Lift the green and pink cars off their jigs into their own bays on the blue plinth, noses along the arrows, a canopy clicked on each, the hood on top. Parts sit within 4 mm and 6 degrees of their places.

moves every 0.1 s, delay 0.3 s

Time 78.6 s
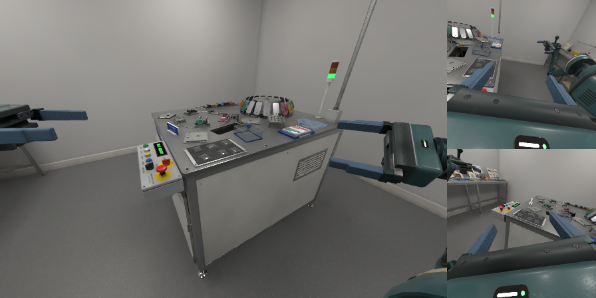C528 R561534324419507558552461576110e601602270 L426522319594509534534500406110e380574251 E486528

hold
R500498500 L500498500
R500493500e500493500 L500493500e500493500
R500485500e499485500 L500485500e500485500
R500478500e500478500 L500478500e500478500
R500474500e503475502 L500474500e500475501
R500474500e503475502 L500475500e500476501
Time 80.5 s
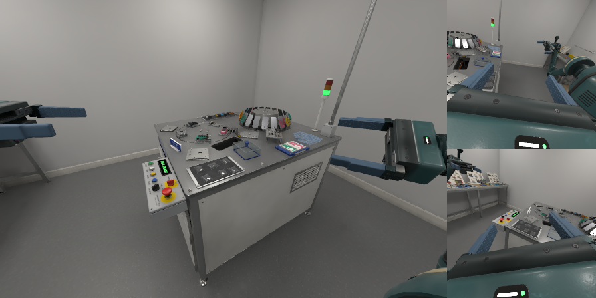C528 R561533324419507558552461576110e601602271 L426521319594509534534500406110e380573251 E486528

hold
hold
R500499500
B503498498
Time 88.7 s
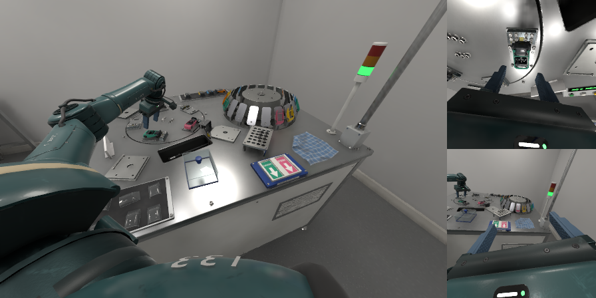C540 R611529259480507598590461521110e604597192 L412592405460591511474500404062e414547327 E529540

hold
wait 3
L499506500500495500500
L498511501500491500500
L497515502500488501500
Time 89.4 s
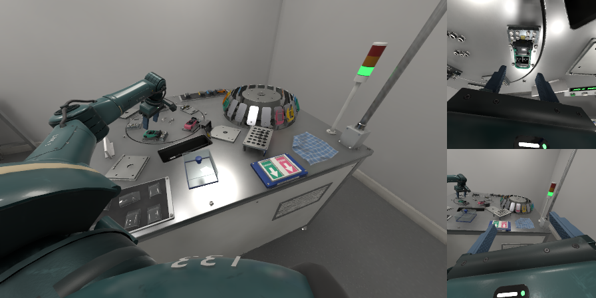C540 R611529259480507598590461521110e604597192 L412593406459591511474500404062e414547327 E529540

L497515501500487501500
L498517501500490500500
L499518501500493500500
L499517500
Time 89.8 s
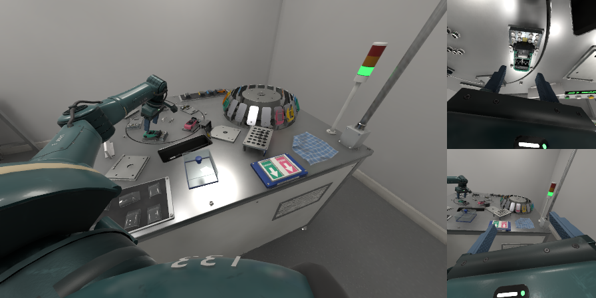C540 R611529259480507598590461521110e604597192 L411597406458590506487500401062e420549330 E529540

L500514500
L500509500
hold
hold
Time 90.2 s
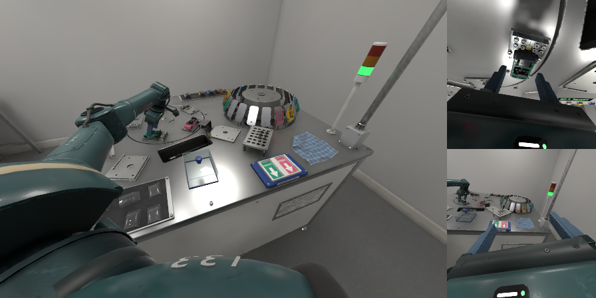C540 R611529259480507598590461521110e604597192 L410604406457590501496500400062e423551331 E529540

L500499500500500500471
hold
hold
hold
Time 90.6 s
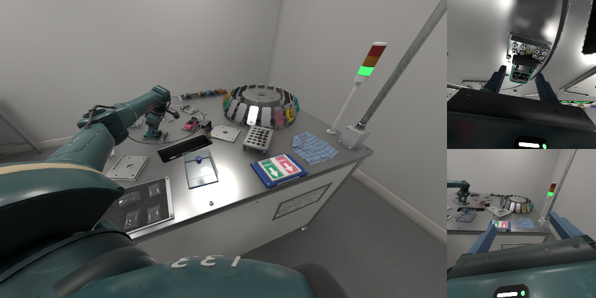C540 R611529259480507598590461521110e604597192 L410606406457590502496500400062e424551331 E529540

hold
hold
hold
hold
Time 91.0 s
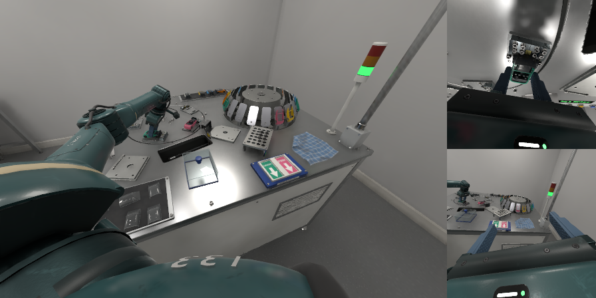C540 R611529259480507598590461521110e604597192 L410606406457590502496500400041e424551331 E529540

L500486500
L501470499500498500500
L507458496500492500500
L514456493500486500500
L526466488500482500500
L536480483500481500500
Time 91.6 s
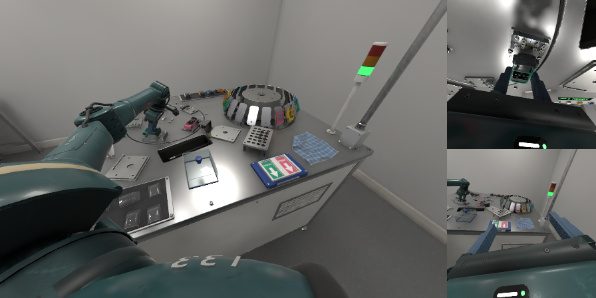C540 R611529259480507598590461521110e604597192 L411598406457591501498500400041e423547331 E529540

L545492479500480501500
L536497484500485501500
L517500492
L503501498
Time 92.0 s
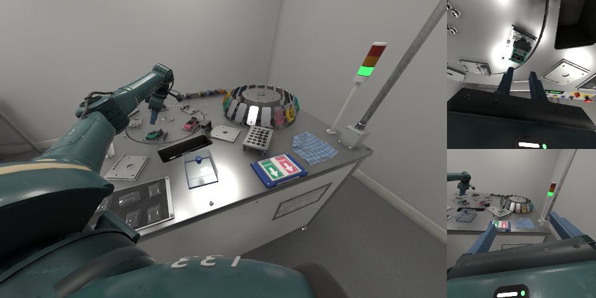C540 R611529259480507598590461521110e604597192 L423585400459591490523500403033e428544333 E529540

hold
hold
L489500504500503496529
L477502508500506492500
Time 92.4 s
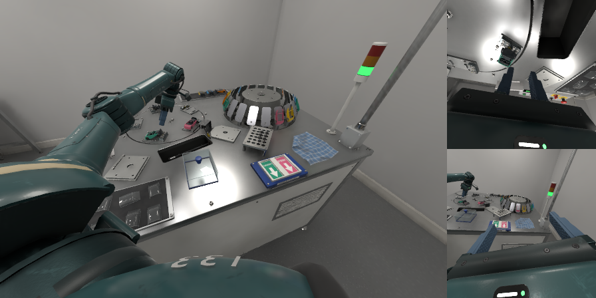C540 R611529259480507598590461521110e604597192 L430585397459590486532500405033e429544334 E529540

L466506511500509488500
L465512513500512486500
L469518512500511486500
L476522509499510488500
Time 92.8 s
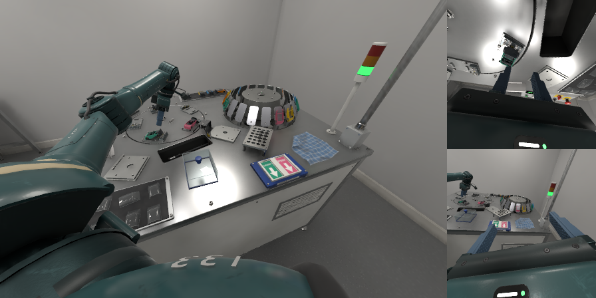C540 R611529259480507598590461521110e604597192 L424586399465593488527498404052e426544333 E529540

L485519506499508492500
L491514504499505495500
L496507502500502497500
hold
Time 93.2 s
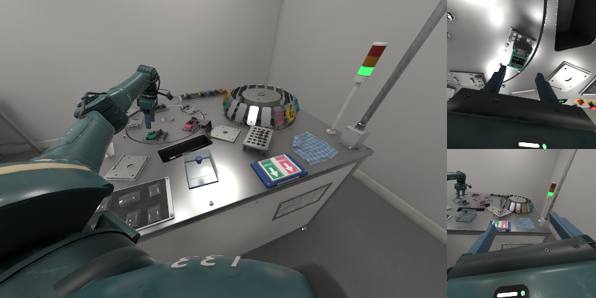C540 R611529259480507598590461521110e604597192 L412593403482598491511493401062e428543334 E529540

hold
hold
hold
hold
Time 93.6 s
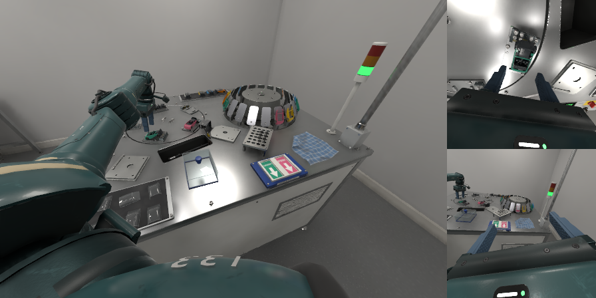C540 R611529259480507598590461521110e604597192 L410596404486599492508493401062e433542335 E529540

hold
L502507501501501503500
L504513501501502505500
L504517500501502505500
L504517500
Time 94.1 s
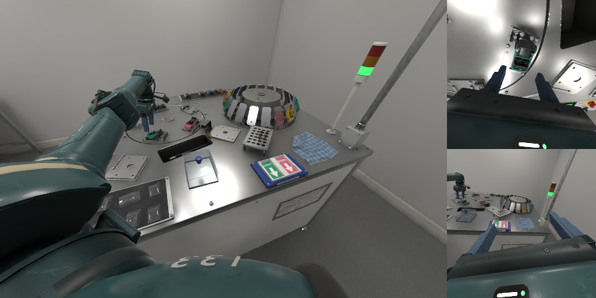C540 R611529259480507598590461521110e604597192 L410596404485599492508493401062e431543334 E529540

L504515500
L503512500
L502507500
hold
